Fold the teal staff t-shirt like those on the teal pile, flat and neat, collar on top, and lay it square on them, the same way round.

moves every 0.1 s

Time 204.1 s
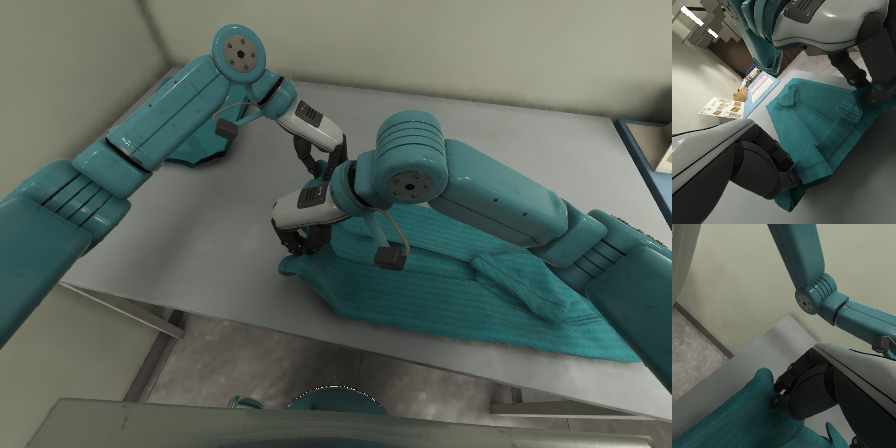C556 R489598300491600502402491518001t514536625i522552626m503552625e582581287 L496599338508600502402507520001t515465624i521450625m506449626e421572298 E503556

R518480497500500503500 L518479498499500498500
R519480497500500503500 L519479498499500498500
R520479497500500503500 L519479497499500498500
R520479497500501502500 L519480496499500498500
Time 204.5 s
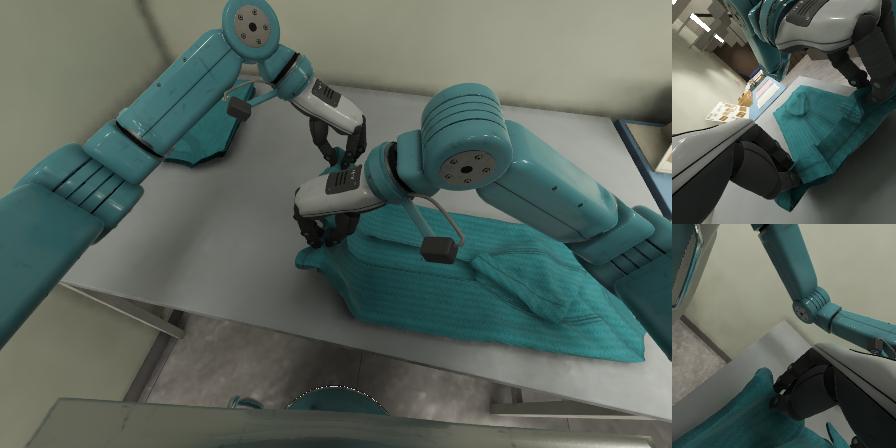C556 R496589298487599502402487518001t514536625i522552626m503552625e589578285 L504590337511599501403510520001t515465624i521450625m506449626e427569300 E503556

R521480496500501502500 L521480496499500498500
R522480496500500502500 L522480496499500498500
R523480496501500503500 L523480497499500498500
R524481496501500503500 L523481496499500498500
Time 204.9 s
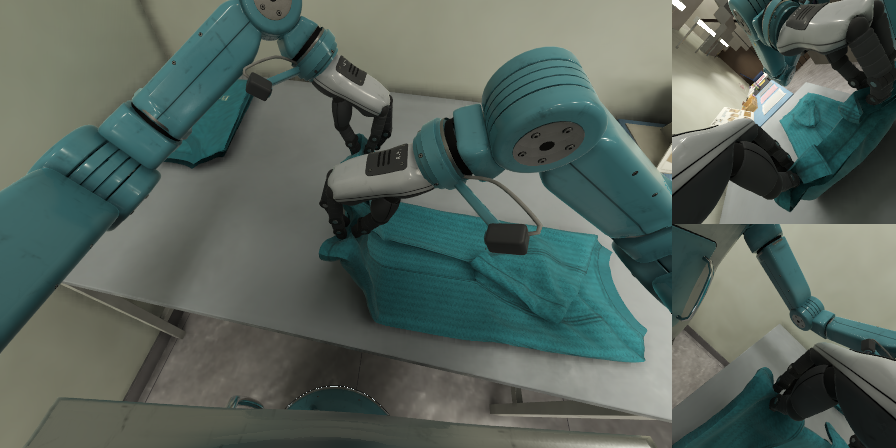C556 R504582297484599503403484518001t514536625i522552626m503552625e598574283 L512582336513599499403513520001t515465624i521450625m506449626e434565303 E503556

R524483496500500502500 L523481496499500497500e516487505
R524484496500500502500 L524483496
R524485496500501502500 L524485496499500498500
R524487496500501502500 L524487496499500498500
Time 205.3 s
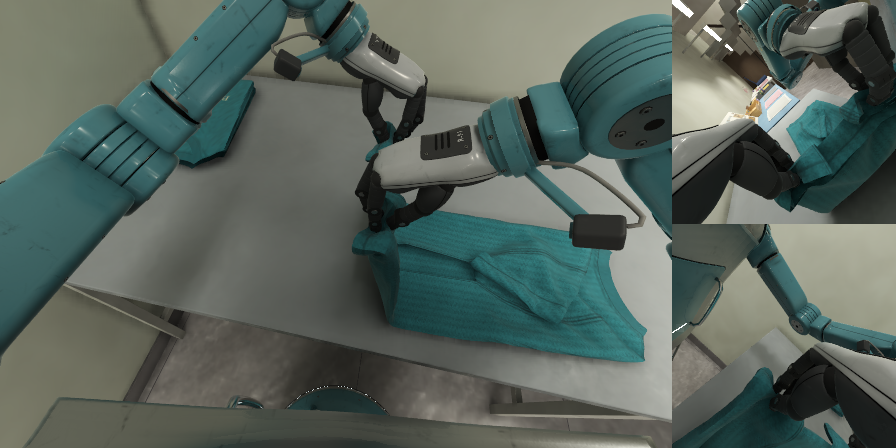C556 R516574295480598504404480519001t514536625i522552626m503552625e607571277 L523574334516599498403516520001t515465624i521450625m506449626e441560305 E503556

R524488496500500502500 L523488496
R524490496500500502500 L523489496500500498500
R523491496 L523490496
R523492496500500501500 L523491496
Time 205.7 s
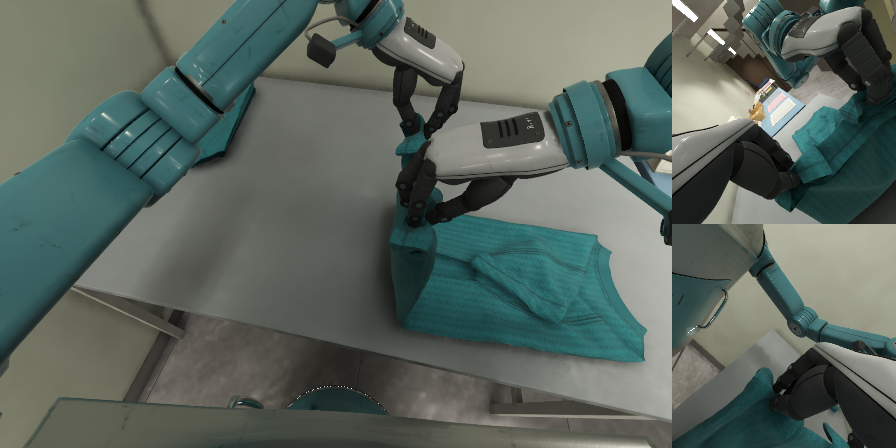C556 R526569294478597505405477519001t514536625i522552626m503552625e616568270 L533569332519598497404519520001t515465624i521450625m506449626e449556305 E503556

R522492496500500501500 L522492496499500499500e515487500
R521493496500500501500 L521493496e511485500
R519494496500500501500 L519494497500500499500e509485500
R518496497500500501500 L517496497500500499500e509486500
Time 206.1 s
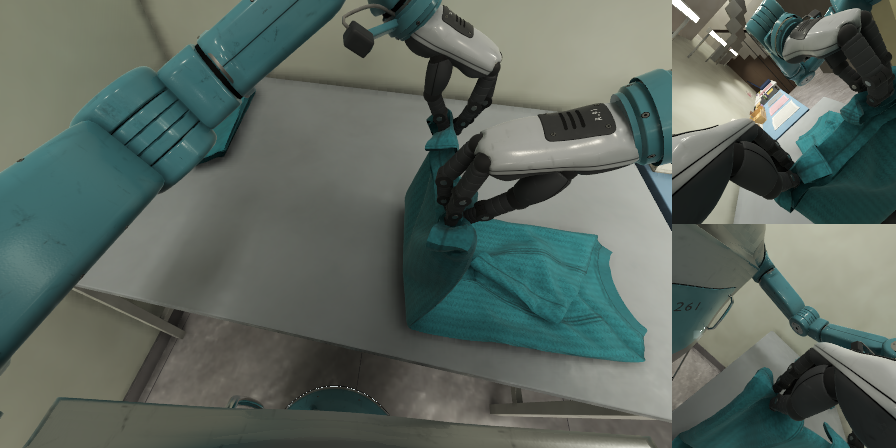C556 R535566292476597505405476519001t514536625i522552626m503552625e622566262 L542566331519598496404520520001t515465624i521450625m506449626e455550305 E503556

R516496497500500501500 L516497497e508486499
R514497498 L514497498500500499500e507488499
R508498499 L508498499e504493500
R502500499500500500500 L503499499
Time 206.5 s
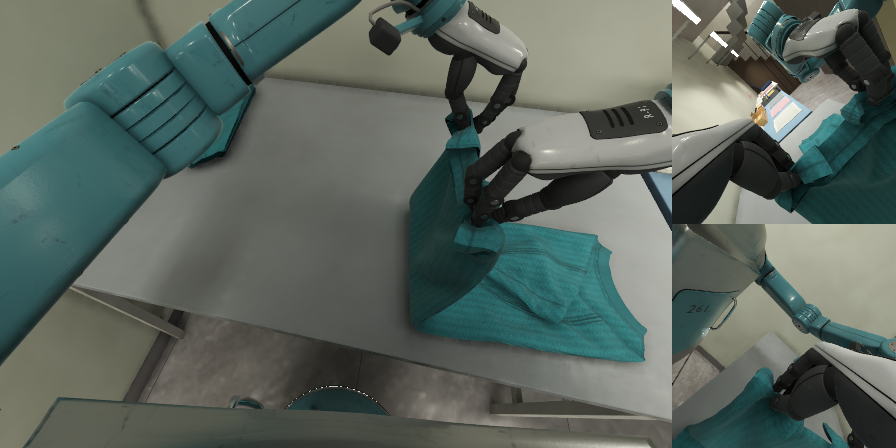C556 R540565291475597505405475519001t514536625i522552626m503552625e626564256 L548565330520598496404521520001t515465624i521450625m506449626e458545305 E503556

R500500500
R500500500
hold
hold
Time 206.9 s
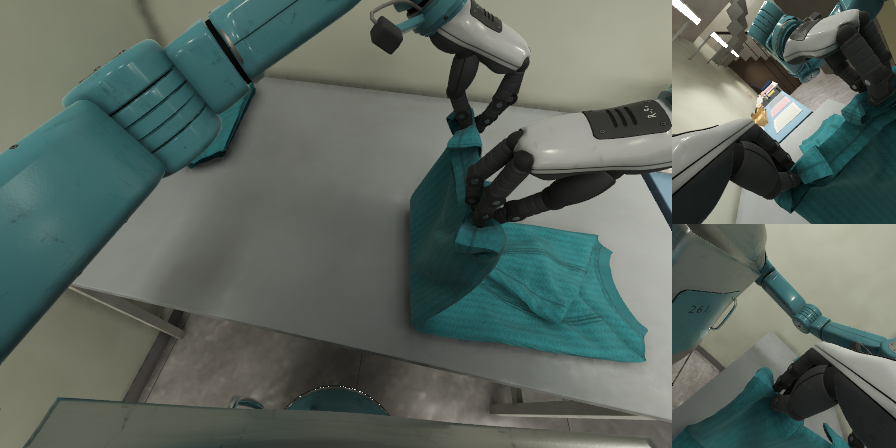C556 R540565291475597505405474519001t514536625i522552626m503552625e626564256 L548565330521598496404521520001t515465624i521450625m506449626e458545305 E503556

hold
hold
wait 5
L499500500
R499500501 L498500501 B500499499
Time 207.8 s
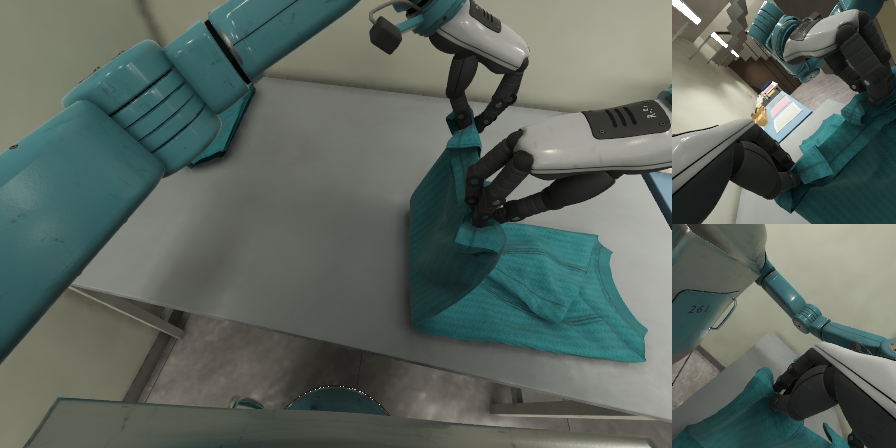C556 R540565291475597505405475519001t514536625i522552626m503552625e626564256 L547565330521598496404521520001t515465624i521450625m506449626e458545305 E503556

R498500501 L497500501499499500500 B500499497
R498500501 L497500501 B500500496
R496500501500499501500 L496500501500499500500 B501500495
R495500501500498500500 L493500501 B501499494
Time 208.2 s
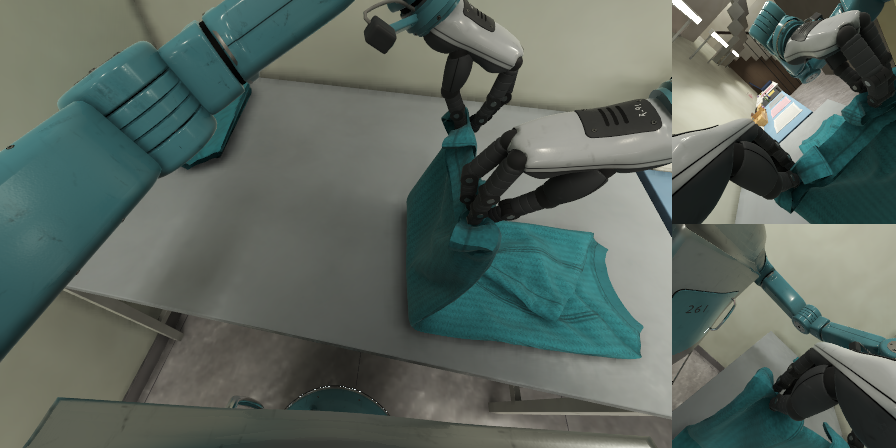C556 R539565291474597505405474518001t514536625i522552626m503552625e625565258 L546565330521598496404521519001t515465624i521450625m506449626e456546305 E503556

R495500502500498500500 L493500502500498500500 B501499493
R495500502 L492500502500498500500 B500499492
R493500501500498500500 L491500502500498500500 B500499491
R492500501500498500500 L489500503500498500500 B501499490
